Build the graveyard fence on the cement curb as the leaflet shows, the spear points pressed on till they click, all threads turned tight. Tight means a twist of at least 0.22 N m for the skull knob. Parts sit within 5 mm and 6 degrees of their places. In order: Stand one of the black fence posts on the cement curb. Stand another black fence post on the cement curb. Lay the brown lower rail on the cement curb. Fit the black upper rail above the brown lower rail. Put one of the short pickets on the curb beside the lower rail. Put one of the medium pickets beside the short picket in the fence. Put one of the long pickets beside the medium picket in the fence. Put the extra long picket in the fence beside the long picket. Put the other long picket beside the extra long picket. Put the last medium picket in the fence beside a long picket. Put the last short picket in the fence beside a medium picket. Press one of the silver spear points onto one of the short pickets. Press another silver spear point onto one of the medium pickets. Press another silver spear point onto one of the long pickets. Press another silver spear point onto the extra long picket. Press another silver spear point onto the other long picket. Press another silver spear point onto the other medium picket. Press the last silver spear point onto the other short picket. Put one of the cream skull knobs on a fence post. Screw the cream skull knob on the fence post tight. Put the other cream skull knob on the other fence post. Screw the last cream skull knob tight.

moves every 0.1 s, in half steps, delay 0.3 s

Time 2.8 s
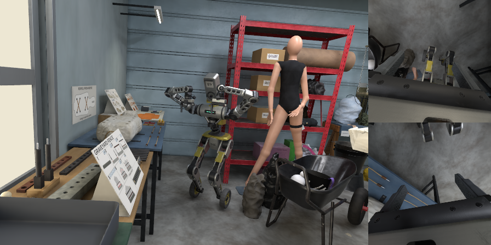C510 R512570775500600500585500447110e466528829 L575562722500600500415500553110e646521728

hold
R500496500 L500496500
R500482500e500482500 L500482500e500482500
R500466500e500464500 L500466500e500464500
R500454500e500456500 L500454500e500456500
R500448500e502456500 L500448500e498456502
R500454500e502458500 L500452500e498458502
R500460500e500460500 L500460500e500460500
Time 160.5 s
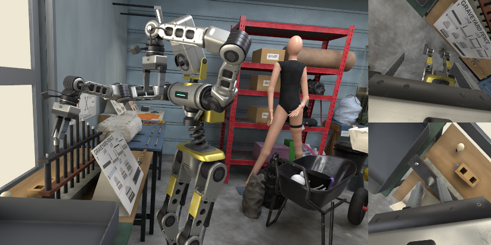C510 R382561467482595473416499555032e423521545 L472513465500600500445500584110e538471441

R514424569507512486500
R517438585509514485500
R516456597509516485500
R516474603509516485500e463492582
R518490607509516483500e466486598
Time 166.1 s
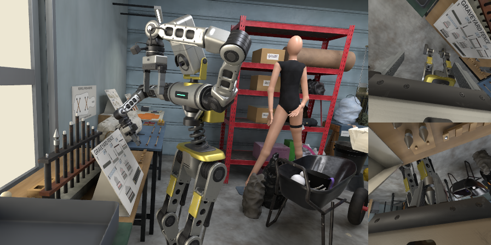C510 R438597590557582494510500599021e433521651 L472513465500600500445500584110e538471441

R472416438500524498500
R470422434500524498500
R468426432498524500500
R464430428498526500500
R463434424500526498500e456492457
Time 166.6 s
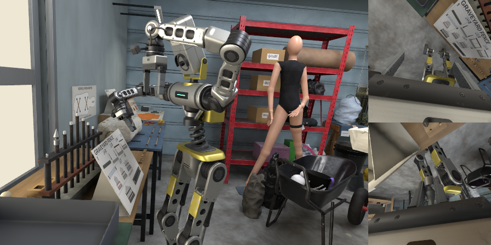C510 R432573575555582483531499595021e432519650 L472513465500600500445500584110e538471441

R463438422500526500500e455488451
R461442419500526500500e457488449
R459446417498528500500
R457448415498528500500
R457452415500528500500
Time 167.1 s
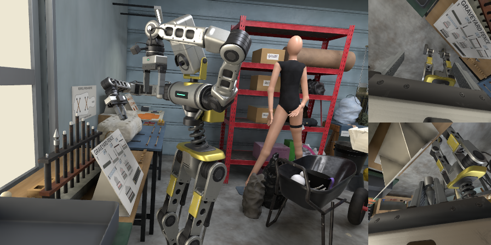C510 R422554554549582470553499585021e421518639 L472513465500600500445500584110e538471441

R457458413500526502500
R455462411498526502500
R453466409498528500500
R453470409500528500500
R453476409500526502500
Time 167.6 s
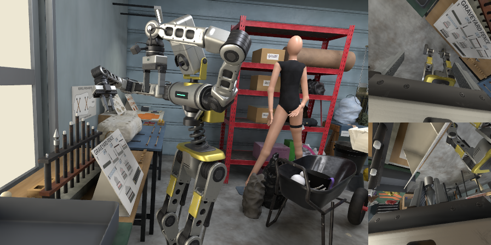C510 R411542533541582460571499571021e411514622 L472513465500600500445500584110e538471441

R452480407498526502500
R450488407498526502500
R450496407500526502500
R452506407500524500500
R451520409500524500500
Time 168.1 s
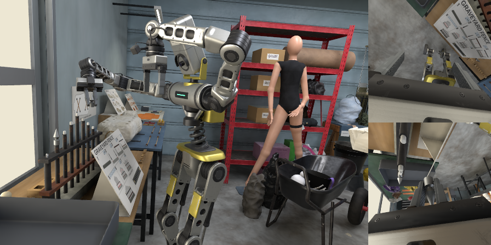C510 R397534505529582450587499549021e406509600 L472513465500600500445500584110e538471441

R455538419500524502500
R462556434498522502500
R473564456498518502500
R485562479500512502500
R494556494
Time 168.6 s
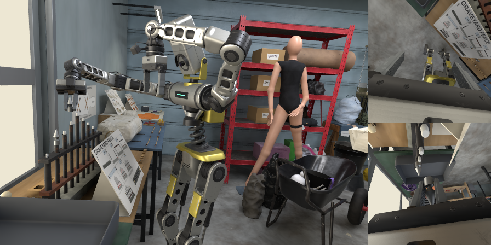C510 R385539481517582445596499528021e408508576 L472513465500600500445500584110e538471441

R500548500500502500500
R498534502
hold
hold
hold
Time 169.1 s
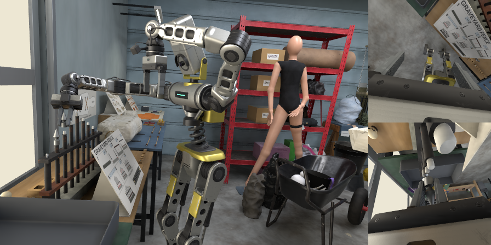C510 R383553476512582444598500520021e409514571 L472513465500600500445500584110e538471441

R502502500
R502508500
R502512500
R502512500
R500512500
R500510502
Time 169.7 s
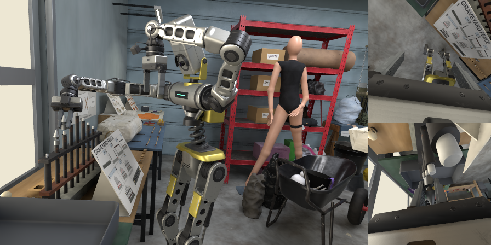C510 R383555476512582444598500520021e409516572 L472513465500600500445500584110e538471441

R500510500
R500512500
R500512500
R500510500
R500508500
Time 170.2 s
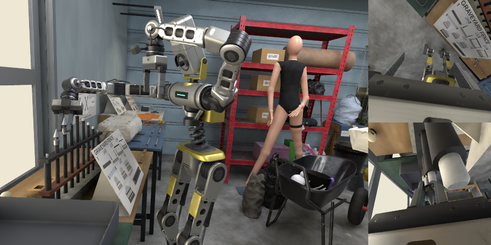C510 R383558477512582444598500520021e408517572 L472513465500600500445500584110e538471441

R500512502
R500516502
R500520500
R500524500
R500528502
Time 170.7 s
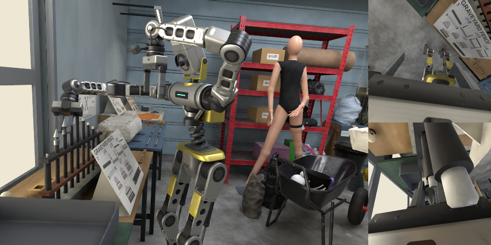C510 R383559476512581443598500520021e408518572 L472513465500600500445500584110e538471441

R498500500502500500500
hold
hold
hold
hold
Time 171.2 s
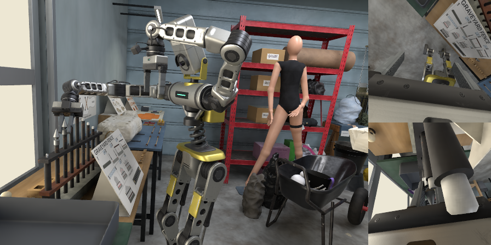C510 R383560477512581443598500520021e408518573 L472513465500600500445500584110e539471441

hold
R500500502502500500512
hold
hold
hold
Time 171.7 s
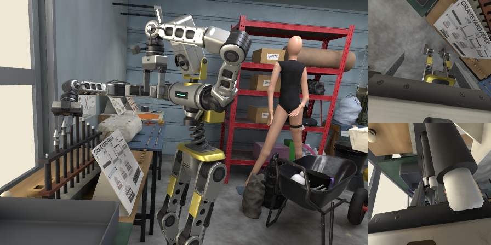C510 R383560476512581443598500520021e408518572 L472513465500600500445500584110e538471441

R500492502
R499470510
R497448518
R499432524
R510434537500496500500
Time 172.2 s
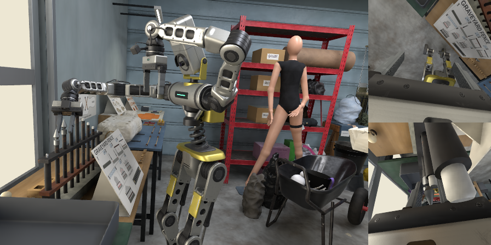C510 R383558477511582444598500520033e408518572 L472513465500600500445500584110e538471441

R531446558502492500500
R543462577504488500500
R547476589504486502500
R546488593504486502500
R544498597504484502500
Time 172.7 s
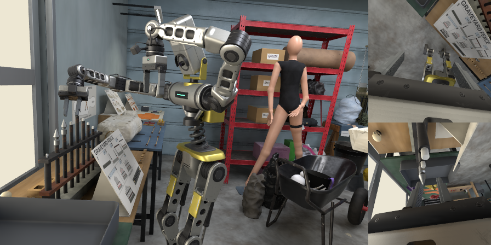C510 R387542488513582445597500524033e407510582 L472513465500600500445500584110e538471441

R542504599504482502500
R538512598506482502500
R536518598506482500500
R534522598506482500500
R534526598506482502500
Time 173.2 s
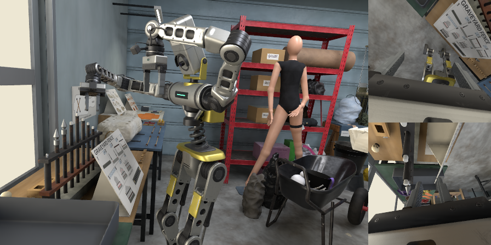C510 R398540515518585450593503537033e407510607 L472513465500600500445500584110e538471441

R532530598506480502500
R530532598506480502500
R530536596506482502500
R528540596506482502500
R526544594506480502500
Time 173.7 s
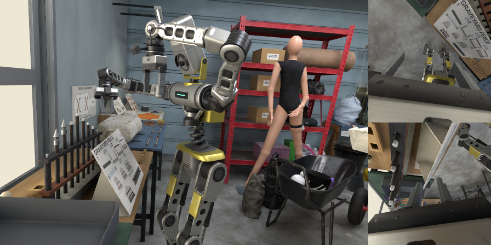C510 R407547542523587457585503552033e415514630 L472513465500600500445500584110e538471441

R527548592506480502500
R525550590506480502500
R523554588506482502500
R523560584506482502500
R521566579504482504500
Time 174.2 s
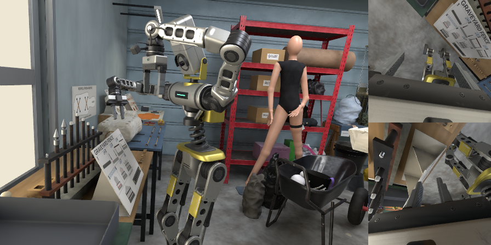C510 R415559568527590466574503567033e430516649 L472513465500600500445500584110e538471441

R520570575504482504500
R518576569506482502500e537498520
R514584559506484502500e521502511
R509590547504484504500e506500502
R508596533504486504500e486502493
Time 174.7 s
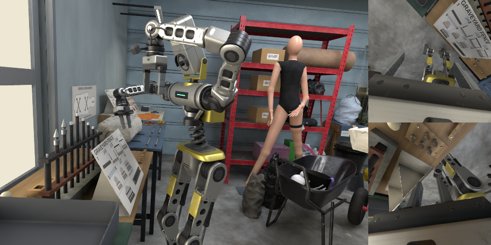C510 R420577590530592475562502579033e447515660 L472513465500600500445500584110e538471441

R505600516506486502500
R498600496504488502500
R499596482502490504500
R511588481
R519578485
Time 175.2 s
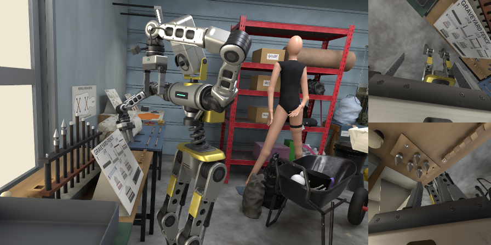C510 R423603599531594483550500587033e446516659 L472513465500600500445500584110e538471441

R519566489
R517554491
R514542493502500500500
R512534493
R510528495500500500500
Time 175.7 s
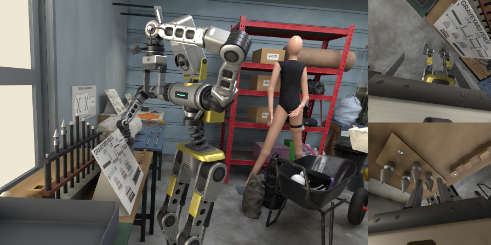C510 R426625595530594484547500588033e433523651 L472513465500600500445500584110e538471441

R506520496
R502510498
hold
hold
R500500500500500500468
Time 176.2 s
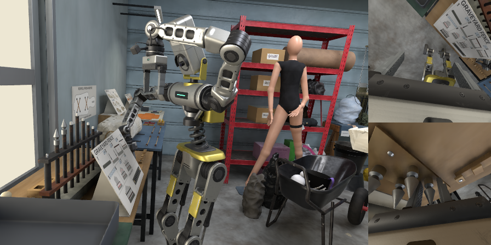C510 R429633593530594485546499589033e429527647 L472513465500600500445500584110e538471441

hold
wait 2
R500498500
R500480502
R500456500
R500434500
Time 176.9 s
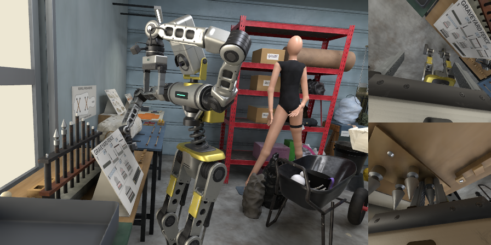C510 R429633593530594485547499589020e429527646 L472513465500600500445500584110e538471441

R498420498500502500500
R498408494500504500500
R497400490500506498500
R493398484500508498500
R489398477500508500500
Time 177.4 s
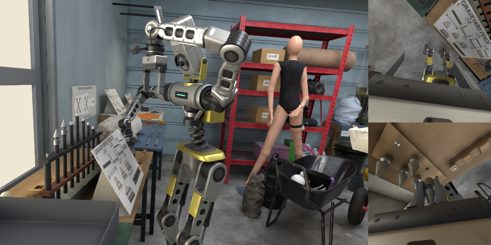C510 R429620593530594485547500588020e435522652 L472513465500600500445500584110e538471441

R488400471500508500500
R484402465500510498500
R481406457500510498500
R479408451500510498500
R477410445498512498500
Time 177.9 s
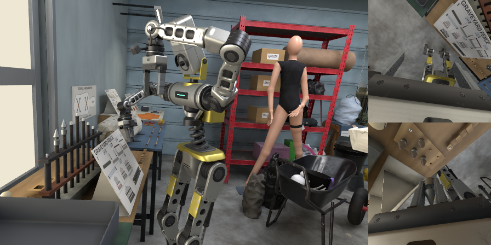C510 R426592588528594483553500585020e443516658 L472513465500600500445500584110e538471441

R474414440498512500500
R470418436500512500500e441494454 Le500498500
R470422432500512498500
R468426428500512500500
R466432426500512500500
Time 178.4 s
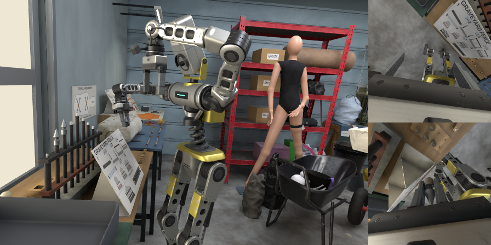C510 R421567575526594480562500579020e435517652 L472513465500600500445500584110e538471441

R465434424498512500500
R465438420498514500500
R465444418500514500500
R463448416500512500500
R461452414500512502500
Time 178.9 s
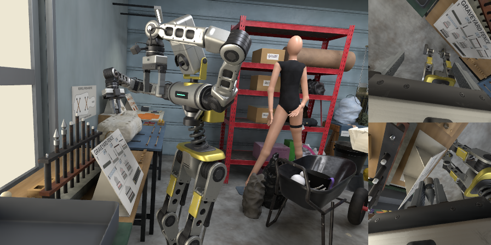C510 R412547555525594477570499571020e418512635 L472513465500600500445500584110e538471441

R459456413500512502500
R459464411498514500500e483468413
R458470407498514500500
R456478405500512502500
R456486405500512502500
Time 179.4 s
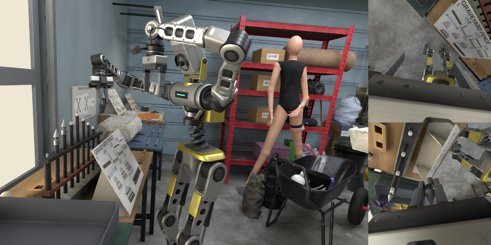C510 R402533532522594475578499562020e408505611 L472513465500600500445500584110e538471441

R456500405498512502500
R456514407498512502500
R461538419500510502500
R470558436500510502500
R480566461498508502500
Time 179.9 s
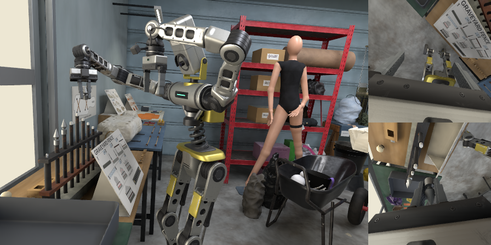C510 R390527505519594472585498552020e408499583 L472513465500600500445500584110e538471441

R489564483498506502500
R494556498
R498544502
R500528500
R500510500
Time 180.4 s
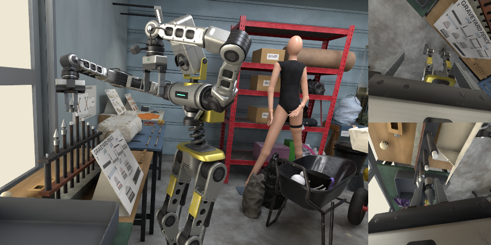C510 R384541491516594470589499545020e411504568 L472513465500600500445500584110e538471441

hold
hold
R500502500
R498506498
R498510498498498502500
R500512498
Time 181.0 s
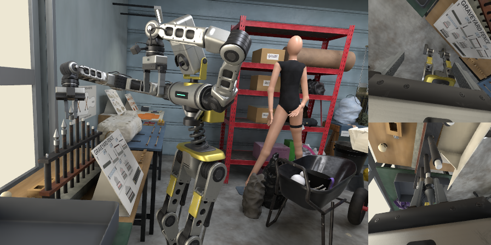C510 R384547491516594470589499545020e410507569 L472513465500600500445500584110e538471441

R500510500
R500510502
R500512500
R500512500
R500512500
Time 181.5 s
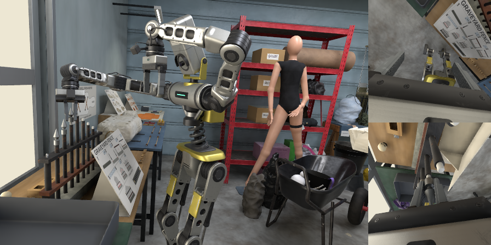C510 R383550490515594469589501546020e410509570 L472513465500600500445500584110e538471441

R500510500
R500508500
R500512500
R498516502
R498518502
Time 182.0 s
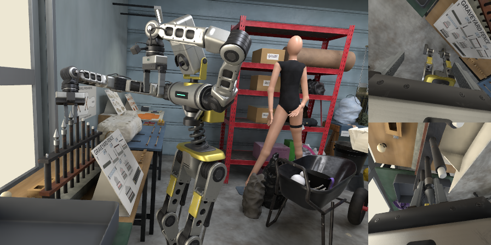C510 R383553490515594469589501546020e409510570 L472513465500600500445500584110e538471441

R498522502
R498502500
hold
R500500498500500500500
hold
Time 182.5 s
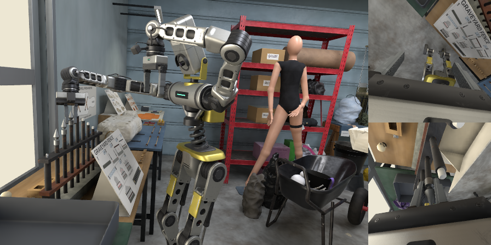C510 R383553490515594468589501546020e409510571 L472513465500600500445500584110e538471441

R500500500
hold
R500500500500500500512
hold
hold
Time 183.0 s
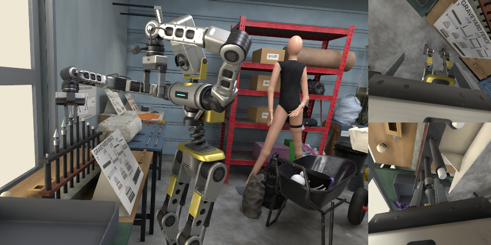C510 R383553491515594469589501546020e409510570 L472513465500600500445500584110e539471441

hold
R498488504
R495466512
R493446522500498500500
R492434534500496500500
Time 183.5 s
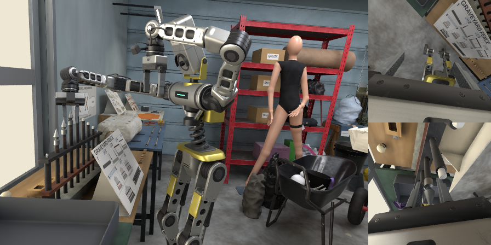C510 R383553491515594469589500546032e409510570 L472513465500600500445500584110e538471441

R499444554500490500500
R511470581500484500500
R520498597500482500500
R524516602500482498500
R528528600500480498500
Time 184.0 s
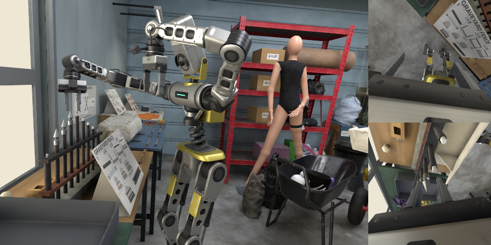C510 R382539501517594470586501551032e408504576 L472513465500600500445500584110e538471441

R530536598502478498500
R530542594502478498500
R533546592500478500500
R533550590500478500500
R533554588502476498500
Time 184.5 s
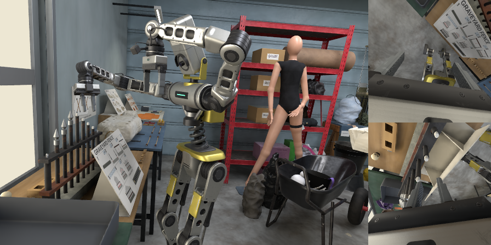C510 R389545528522594474575501566032e407509604 L472513465500600500445500584110e539471441

R533556586502476498500
R535560582500478500500
R535564578500478500500
R535566576502478498500
R536570572502478498500
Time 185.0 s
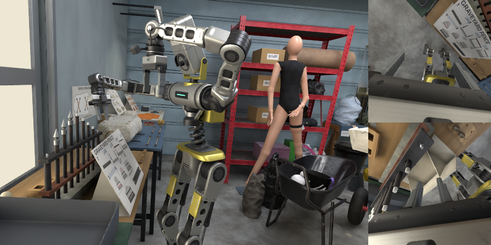C510 R398559553527594479559501580032e413516627 L472513465500600500445500584110e539471441

R536574568500480500500
R538576562500480500500
R539580556500480500500
R537586548500482500500
R538590540500482500500
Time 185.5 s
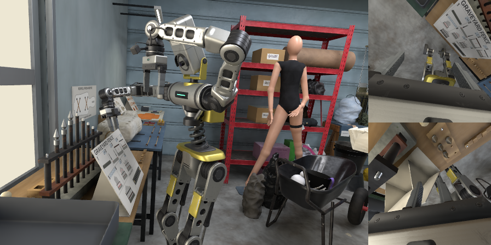C510 R408579573531594485542500591032e424520643 L472513465500600500445500584110e539471441

R538592530502484500500
R537594518502486500500
R536594508500490500500
R532590500500494500500e481524479
R528580496e477520475
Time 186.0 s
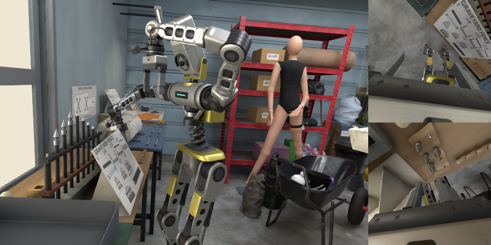C510 R419603584533594491526500597032e430522648 L472513465500600500445500584110e539471441

R522566493e481520477
R518552495
R516544497
R512536497
R510528497
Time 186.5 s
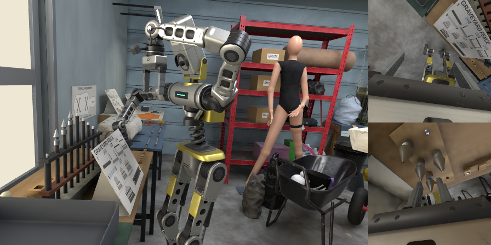C510 R427625584534594493522499598032e425528642 L472513465500600500445500584110e539471441

R508518498
hold
hold
hold
R500500500500500500468
